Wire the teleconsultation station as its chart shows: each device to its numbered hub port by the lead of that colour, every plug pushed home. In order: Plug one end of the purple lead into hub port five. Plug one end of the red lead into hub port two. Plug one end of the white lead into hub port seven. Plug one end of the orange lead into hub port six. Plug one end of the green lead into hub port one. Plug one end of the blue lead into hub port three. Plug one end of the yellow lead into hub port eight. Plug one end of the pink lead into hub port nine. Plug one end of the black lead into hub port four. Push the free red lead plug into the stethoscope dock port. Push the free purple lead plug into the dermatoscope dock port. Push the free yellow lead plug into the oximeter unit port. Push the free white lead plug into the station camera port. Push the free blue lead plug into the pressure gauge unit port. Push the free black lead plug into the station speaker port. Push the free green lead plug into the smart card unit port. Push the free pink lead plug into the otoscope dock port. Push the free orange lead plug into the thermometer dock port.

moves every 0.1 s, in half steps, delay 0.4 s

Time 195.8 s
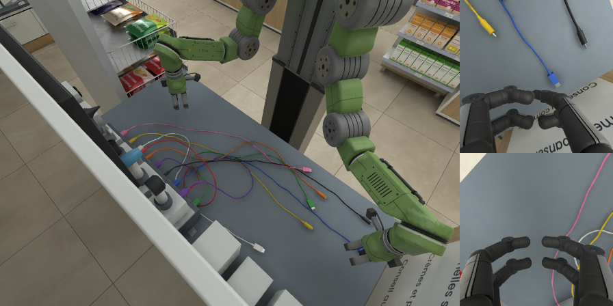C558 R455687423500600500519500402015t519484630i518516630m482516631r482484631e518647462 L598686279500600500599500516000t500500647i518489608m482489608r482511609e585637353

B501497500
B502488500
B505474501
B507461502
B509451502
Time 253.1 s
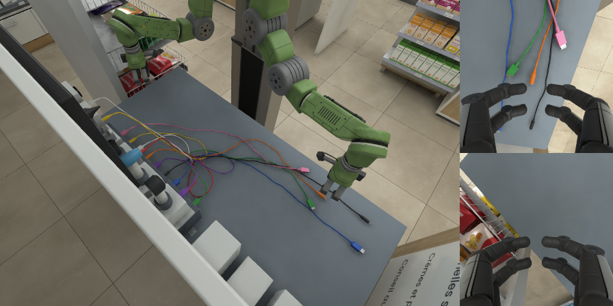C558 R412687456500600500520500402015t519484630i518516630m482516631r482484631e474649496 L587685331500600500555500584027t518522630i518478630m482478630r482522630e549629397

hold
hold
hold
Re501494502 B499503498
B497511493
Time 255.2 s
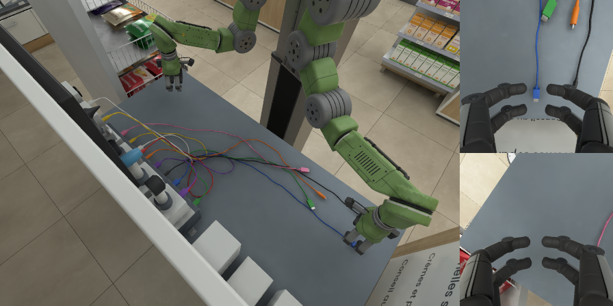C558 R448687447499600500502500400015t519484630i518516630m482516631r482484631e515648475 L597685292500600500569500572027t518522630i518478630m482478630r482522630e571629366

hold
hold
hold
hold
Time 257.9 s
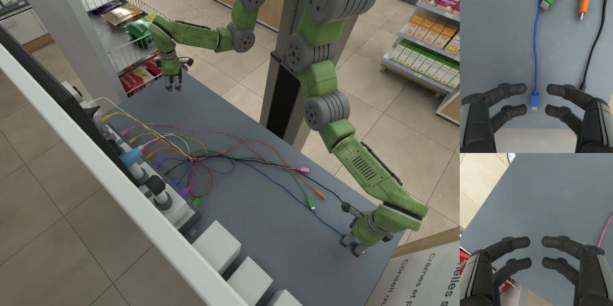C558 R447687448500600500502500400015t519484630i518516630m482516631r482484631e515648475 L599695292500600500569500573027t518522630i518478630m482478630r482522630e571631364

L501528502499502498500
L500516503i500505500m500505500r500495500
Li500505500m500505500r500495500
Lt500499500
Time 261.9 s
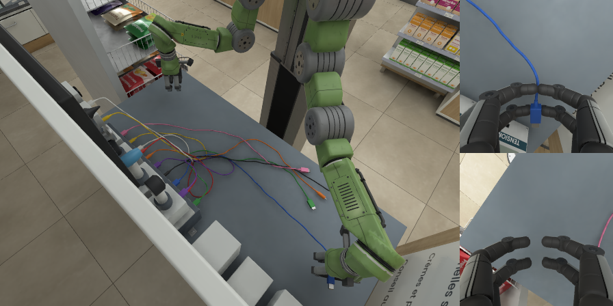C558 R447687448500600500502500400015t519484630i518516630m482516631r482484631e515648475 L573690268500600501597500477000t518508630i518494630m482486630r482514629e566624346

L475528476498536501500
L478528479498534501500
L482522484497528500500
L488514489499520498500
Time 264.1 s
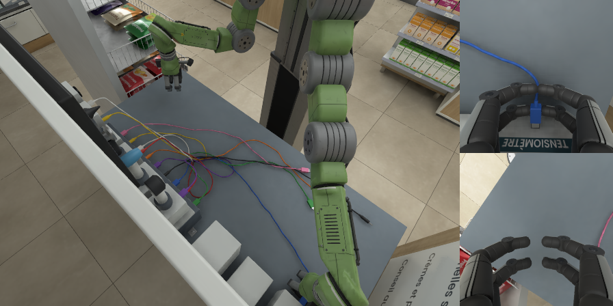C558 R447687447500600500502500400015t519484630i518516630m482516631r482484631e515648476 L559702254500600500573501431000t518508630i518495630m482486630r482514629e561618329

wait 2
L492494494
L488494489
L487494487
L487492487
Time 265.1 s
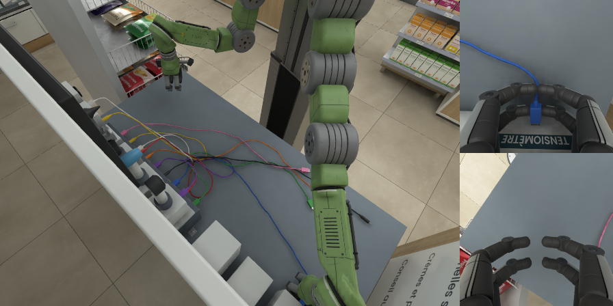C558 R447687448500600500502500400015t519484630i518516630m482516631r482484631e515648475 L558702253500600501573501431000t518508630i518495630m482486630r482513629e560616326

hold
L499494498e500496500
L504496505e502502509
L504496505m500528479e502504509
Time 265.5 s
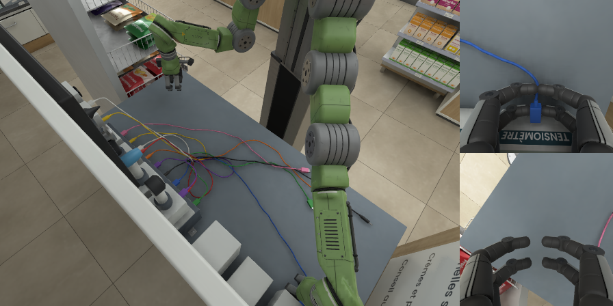C558 R447687448500600500502500400015t519484630i518516630m482516631r482484631e515648476 L557702252500600501573501431000t518508630i518495630m482486630r482513630e560614324

Le500502503
L501496504
hold
hold
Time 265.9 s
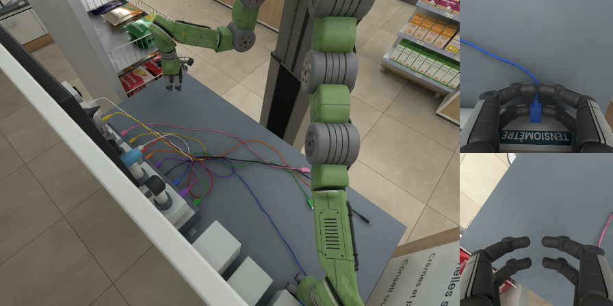C558 R447687448500600500502500400015t519484630i518516630m482516631r482484631e515647476 L557702252499600501573501431000t518508630i518495630m482486630r482514630e560615325

Li500527477r500473480
L500498503t500489491i500518486m500521487r500480487
Lt500502497i500500496m500507496r500494496
Lt500510500i500488500m500497500r500504500
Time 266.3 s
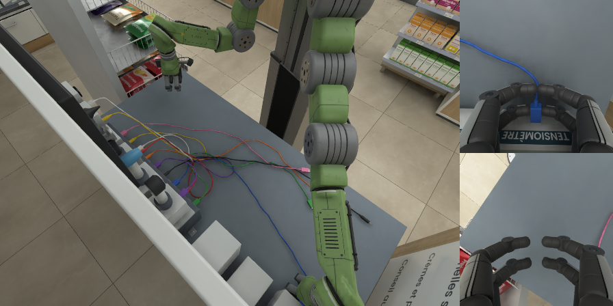C558 R447687448500600500502500400015t519484630i518516630m482516631r482484631e515647476 L557702252500600500573501431000t518508630i518495630m482486630r482514630e560615326

Lt501511501i500486501m500495501r500505501
Li500486502m500495501r500505501
Lt500503501i500494501
Re496516498 L500494503i500499500m500499500r500501500e500514503
L501486504t500499500i500501500
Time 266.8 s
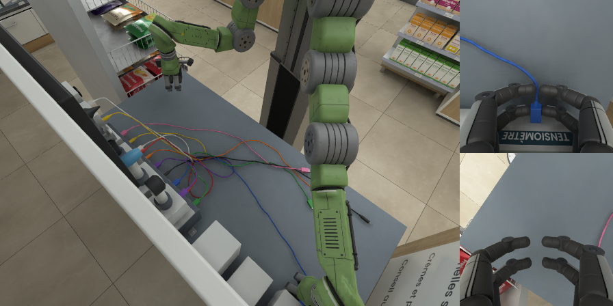C558 R447687448500600500502500400015t519484630i518516630m482516631r482484631e515647476 L557702253500600500573501431009t518514629i518489629m482484630r482516630e560615326

L504476507m500501500
L508458506
L514452517m500500499
L529446536500506500500t500501500m500499500
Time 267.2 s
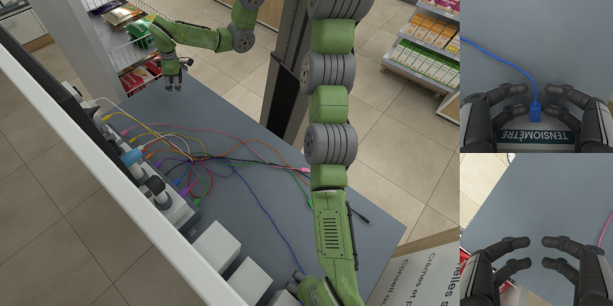C558 R447687447500600500502500400015t519484630i518516630m482516631r482484631e515648476 L557702252500600500573501431023t518519631i518480630m482481631r482519631e560616326

L543448555500510500500
L557464572502512499500
L566482583502514499500
L569492588502514499500
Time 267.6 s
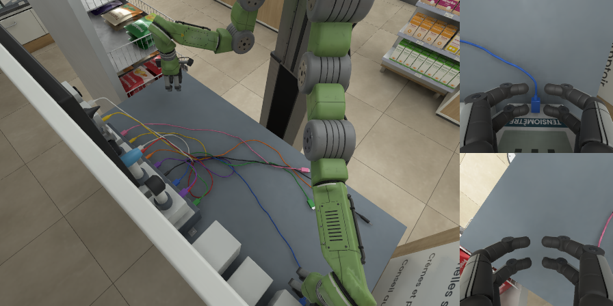C558 R447687448500600500502500400015t519484630i518516630m482516631r482484631e515649475 L559693255500600500572500431021t519518631i518481630m482481630r482519630e561617330

L568494584502514499500
L557492570503512500500
L542494554503510500500
L524496532
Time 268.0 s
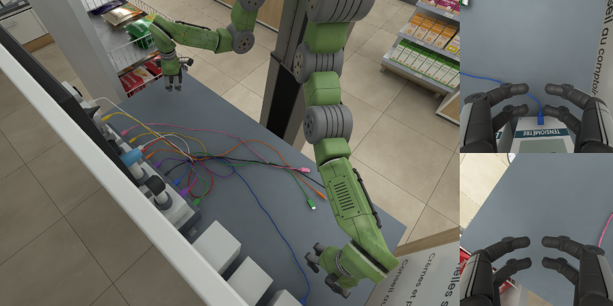C558 R447687448500600500502500400015t519484630i518516630m482516631r482484631e515649475 L571687270500600499565499424022t519519631i518481630m482481631r482519630e565622345

hold
hold
hold
B501496503
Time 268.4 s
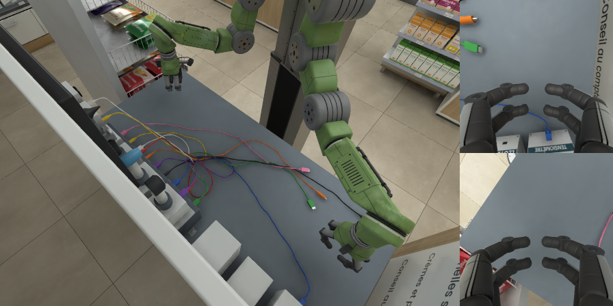C558 R447687448500600500502500400015t519484630i518516630m482516631r482484631e515649475 L582685283500600499559500420022t519519631i518481630m482481631r482519630e568625358

B505486511
B510471522
B514458532
B517449538
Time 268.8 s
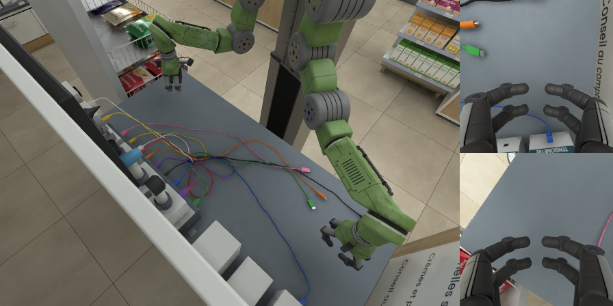C558 R447687447500600500502500400015t519484630i518516630m482516631r482484631e515649475 L582685283500600500559500419022t519519631i518481630m482481631r482519630e568625359

B518447539
L497498503 B517451536
B514460530
B509473521
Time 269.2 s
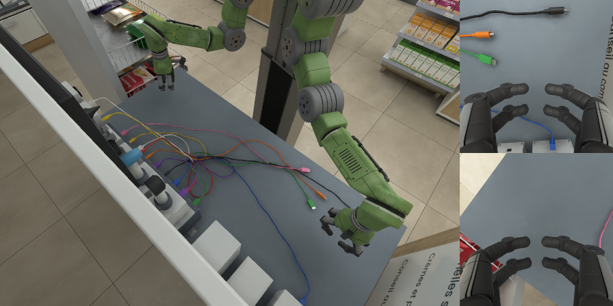C558 R437687448499600500509500400015t519484630i518516630m482516631r482484631e504649480 L584686294500600500565500424022t519519631i518481630m482481631r482519630e564625368

B504488510
hold
hold
hold
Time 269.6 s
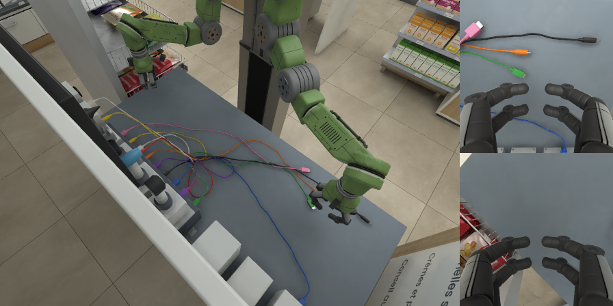C558 R418688451500600500519500402015t519484630i518516630m482516631r482484631e483649488 L579684312501600500572499431022t519519631i518481630m482481631r482519630e555625382

hold
hold
Lt500499500i500500501
Lt500495505i500502505m500503505r500498505
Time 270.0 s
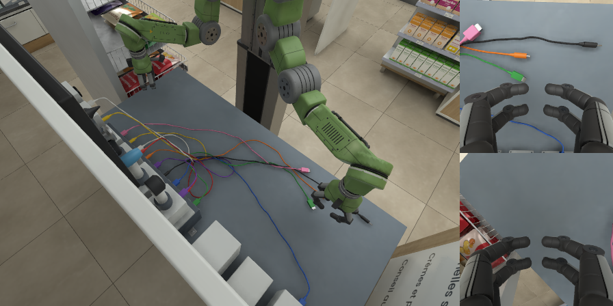C558 R420687449499600500520500402015t519484630i518516630m482516631r482484631e480649489 L582686312500600500573500431022t519519631i518481630m482481631r482519630e553625384

Lt500476509i500505516m500506516r500495516
Lt500459507i500509522m500509522r500491522
Lt500450495i500507518m500507518r500493518
Lt500464491i500508508m500508508r500492508
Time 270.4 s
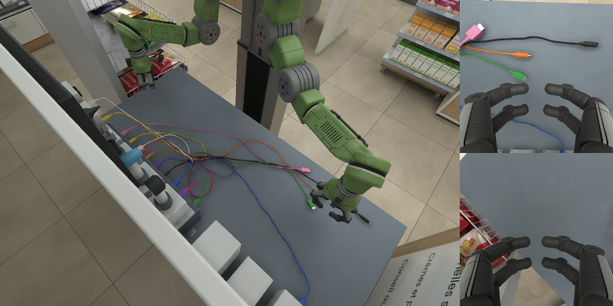C558 R418687450500600500520500402015t519484630i518516630m482516631r482484631e480649489 L581685313500600500573500431022t519519631i518481631m482481631r482519631e553625385

Lt500475487
Lt499486490i500512499m500504499
Lt497495495i500522495m500505496r500496496
Lt491503498i500526484m500505486r500494485
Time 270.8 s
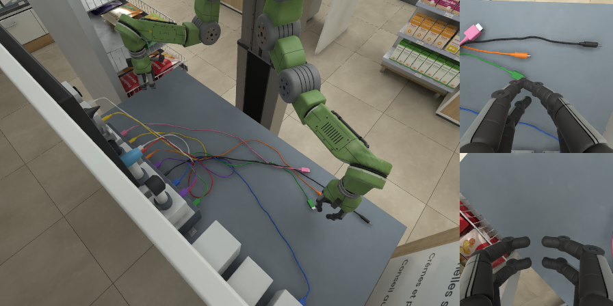C558 R419687450500600500520500402015t519484630i518516630m482516631r482484631e480649489 L581685312500600500573500431000t519481644i518473657m482485656r482515655e553625384

Lt486516501i500522465m500503468r500497467
Lt485521502i500516456m500496459r500504460
Lt492515502i500509466m500495467r500505468
Lt495510501i500498485m500498483r500504486
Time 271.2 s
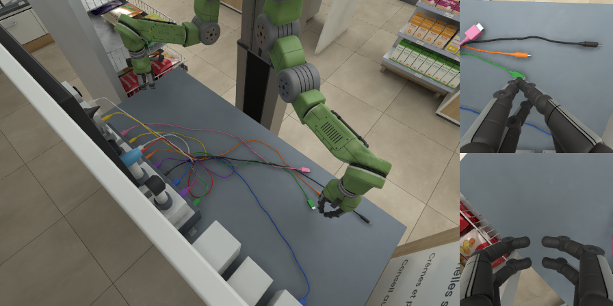C558 R419687450500600500520500402015t519484630i518516630m482516631r482484631e480649489 L581685312500600500573500431000t517479644i518471657m482493653r482507653e553625384

Lt498504500i500496497m500496497r500504497
Lt499502500i500499496m500498498r500502497
L505500503i500500496r500501497
L533502509497500503500t500499500
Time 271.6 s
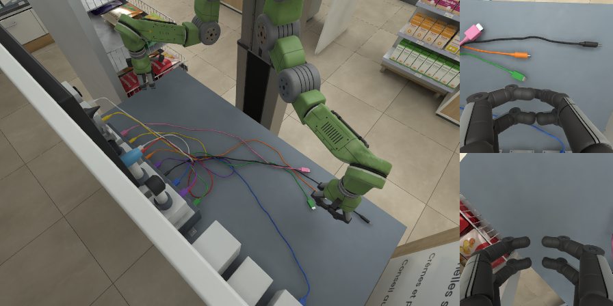C558 R419687450500600500520500402015t519484630i518516630m482516631r482484631e480649489 L581685312500600500573500431000t502499646i518489614m482491612r482509612e553625384

L567506515492500506500
L592508520489500509500
L600510524490500510500t500499501i500501499
L601510523489500509500
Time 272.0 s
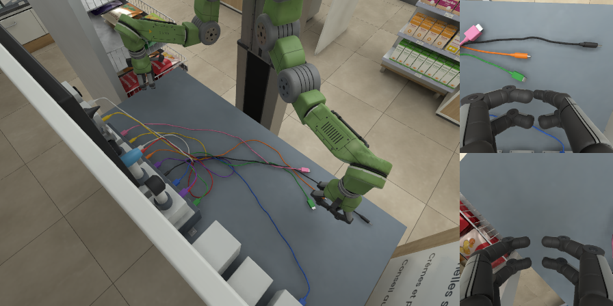C558 R419687450500600500520500402015t519484630i518516630m482516631r482484631e480649489 L582685313500600500573500431000t500501646i518488610m482489609r482511609e553625384

L597514521489500509500
L579520518491498508500
L555522514493498504500
L528514508496500501500
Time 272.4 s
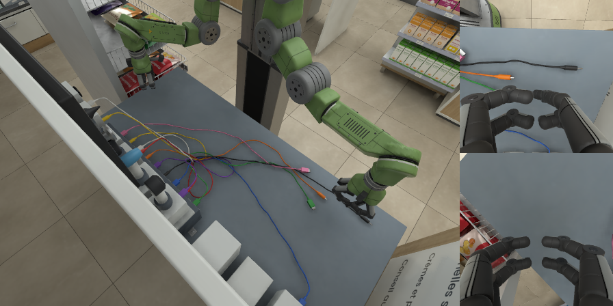C558 R419687450500600500520500402015t519484630i518516630m482516631r482484631e480649489 L601687316493600493573501431000t500500647i518488609m482489608r482511608e561625384

L508504504
hold
hold
hold
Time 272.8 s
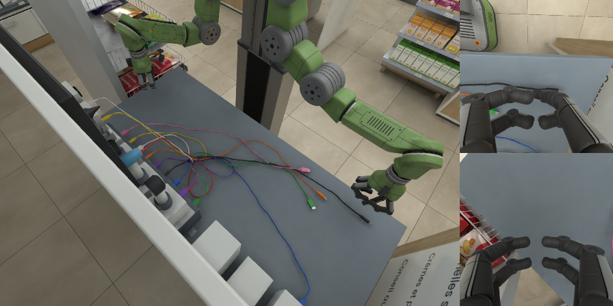C558 R419687450500600500520500402015t519484630i518516630m482516631r482484631e480649489 L616692319488598487573500432000t500500647i518489608m482489608r482511608e570624383

L500498503
hold
hold
Lt500501500
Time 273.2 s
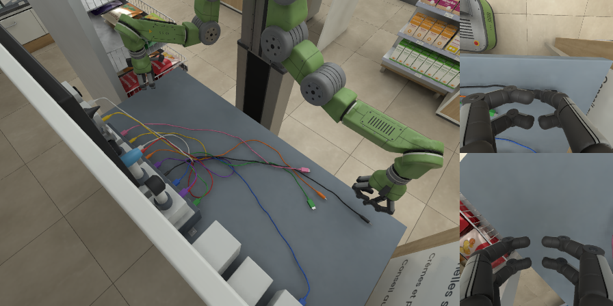C558 R419687450500600500520500402015t519484630i518516630m482516631r482484631e480649489 L616692319488598487573500432000t500500647i518489608m482489608r482511608e571624383

Lt502511504i500497511m500496511r500503511
Lt507531508i500480531m500480531r500520531
Lt512551505i500454537m500454537r500546537
Lt513554497i500445524m500445524r500555524
Lt510540493i500462508m500461508r500538508
R500500503 Li500483500m500483500
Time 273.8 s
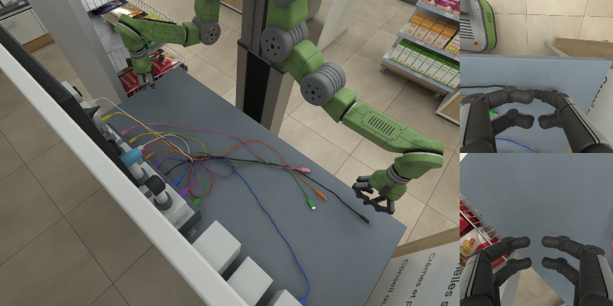C558 R419687450500600500520500402015t519484630i518516630m482516631r482484631e480649489 L616692319488598487573500432000t501503648i518488611m482488611r482512611e571625383

Lt503511497i500492499m500492499r500508499
Lt502505498i500495499r500505499
L498498501500498500500t501499498i500501499m500501499r500499499
L498496501502488499500t501491500i500509500m500509500r500491500
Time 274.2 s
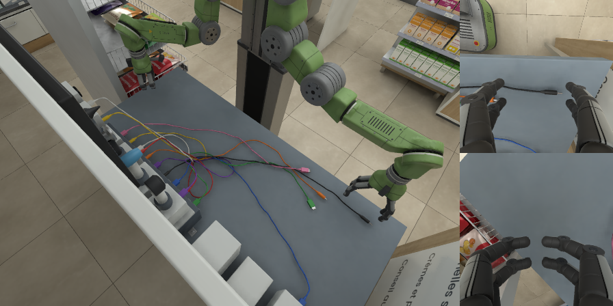C558 R419687450500600500520500402015t519484630i518516630m482516631r482484631e480649489 L616692319488598487573500432113t515563650i518434648m482434648r482566648e571625383

L499494498502476499500t500488500i500511500m500511500r500489500
L497494497503468497500t500489500i500511500m500511500r500489500
L497494497503464497500t500493499i500510499m500510499r500490499
L496496498503462497500t500495499i500510499m500510499r500490499
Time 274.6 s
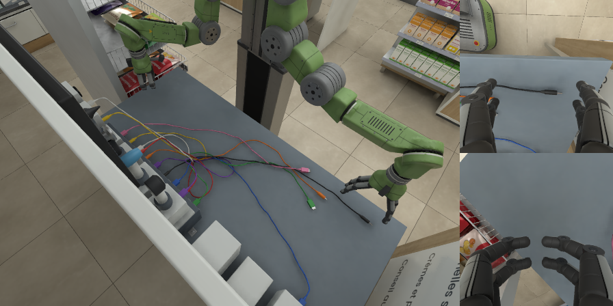C558 R419687450500600500520500402015t519484630i518516630m482516631r482484631e480649489 L616692319488598487573500432126t518573647i518428647m482428647r482572647e571625383

L496496495503462497500t500495500i500511500m500511500r500489500
L496498495504462499500t500494500i500512498m500512498r500488498
L497500497504464499500t500492500i500513494m500512494r500488494
L497504497504464499500t500492500i500513488m500513488r500487488
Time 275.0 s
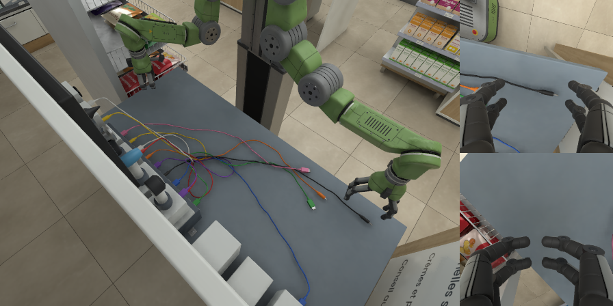C558 R419687450500600500520500402015t519484630i518516630m482516631r482484631e480649489 L616691319492599487586500449100t518559647i518442647m482442647r482558647e569626384

L496502495504462499500t500491498i500512486m500513486r500487486
L496500495504462499500t500491494i500511490m500511490r500489490
L497502497503464500500t500491491i500510495m500510495r500490495
L497502497503464500500t500491488i500510499m500510499r500490499
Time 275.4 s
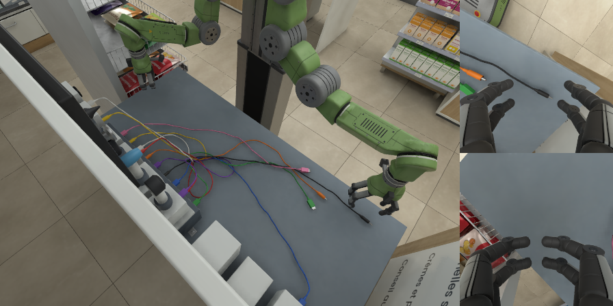C558 R419687450500600500520500402015t519484630i518516630m482516631r482484631e480649489 L616691317497599489597500475078t518551646i518457644m482457644r482543644e568627383

L499502496504462499500t500489490i500505500m500505500r500495500
L496502495504462499500t500490493i500505500m500505500r500495500
L496502495503464500500t500491497m500504500r500496500
L497502497504464502500t500492499i500503500m500503500r500497500
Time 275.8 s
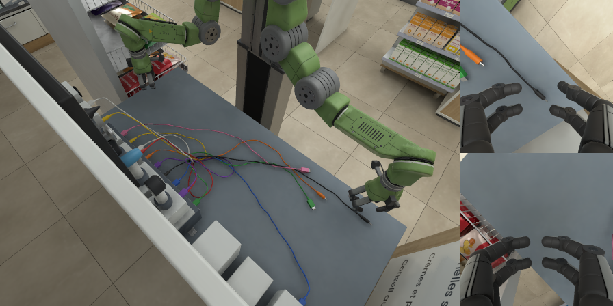C558 R419687450500600500520500402015t519484630i518516630m482516631r482484631e480649489 L615692316500600491600500502050t518539641i518472631m482472631r482528631e567627382

L497502497504464502500t500495500
L499500496504462502500t500496500
L499502496503462503500t500501500i500502499m500502499r500498499
L499500496503464503500t500497498i500507497m500507497r500493497
